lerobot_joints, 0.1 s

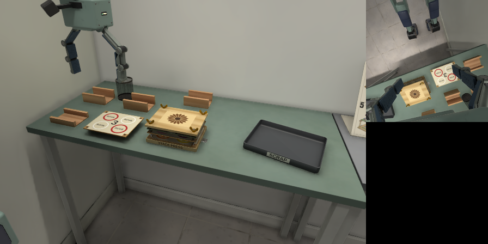R joints 1 5 -4 108 0 66 -5, 431 -32 259, 0 0 -100, 0 100 0, 138. Torso joints 302. Base. Camera -25 -475 478, 79 35 -51, 41 -91 1
{"j1.pos": 0.8, "j2.pos": 5.4, "j3.pos": -4.1, "j4.pos": 108.1, "j5.pos": 0.4, "j6.pos": 66.4, "j7.pos": -5.0, "grip.pos": 100, "t1.pos": 302.0, "forward.pos": 0.0, "left.pos": 0.0, "turn_left.pos": 0.0}

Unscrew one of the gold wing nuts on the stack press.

{"j1.pos": 0.8, "j2.pos": 5.7, "j3.pos": -4.1, "j4.pos": 107.9, "j5.pos": 0.5, "j6.pos": 66.5, "j7.pos": -5.1, "grip.pos": 100, "t1.pos": 302.0, "forward.pos": 2.6, "left.pos": -1.1, "turn_left.pos": 0.0}
